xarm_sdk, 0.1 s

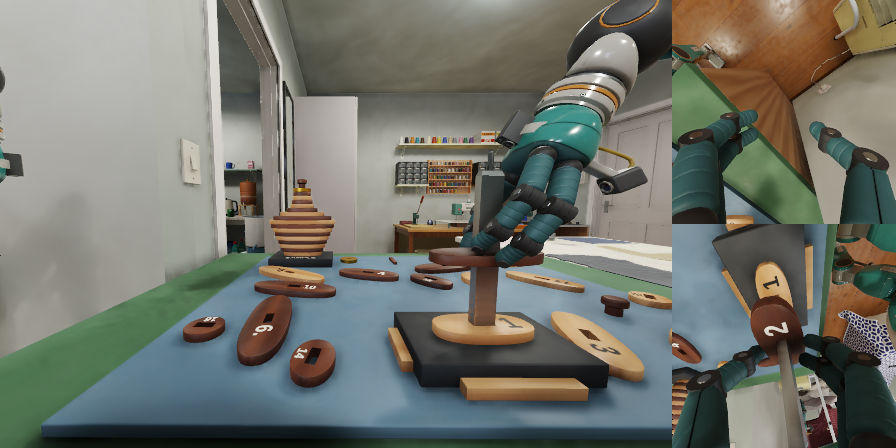R 431 -157 995, -1 53 -85, -98 16 11, 40, tips 0 -30 146, 12 29 147, -12 24 146. L 495 483 974, 0 0 -100, 65 76 0, 57, tips 0 37 146, 12 -36 147, -12 -36 147. Base. Head 0 5. Camera 195 0 1035, 100 0 -9, 0 -100 0
right.set_servo_cartesian([430.9, -157.0, 994.8, 172.9, 31.0, -102.9])
right.set_gripper_position(268)
right.move_thumb(0.0, -30.3, 145.9)
right.move_index(11.5, 29.1, 146.8)
right.move_middle(-11.5, 24.0, 146.2)
left.set_servo_cartesian([494.9, 483.3, 974.5, 179.8, -0.2, 139.8])
left.set_gripper_position(382)
left.move_thumb(0.0, 37.3, 145.8)
left.move_index(11.5, -36.5, 146.5)
left.move_middle(-11.5, -36.4, 146.7)
base.move(0.0, 0.0, 0.0)
head.move(0.0, 5.0)

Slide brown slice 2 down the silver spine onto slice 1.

right.set_servo_cartesian([429.9, -157.0, 946.8, 173.1, 31.0, -102.9])
right.set_gripper_position(166)
right.move_thumb(0.0, -26.9, 145.5)
right.move_index(11.5, 24.0, 145.7)
right.move_middle(-11.5, 24.2, 146.1)
left.set_servo_cartesian([494.9, 483.4, 974.2, 179.9, -0.2, 139.8])
left.set_gripper_position(386)
left.move_thumb(0.0, 37.7, 146.0)
left.move_index(11.5, -36.8, 146.6)
left.move_middle(-11.5, -36.7, 147.0)
base.move(0.1, 0.1, 0.0)
head.move(0.0, 5.2)
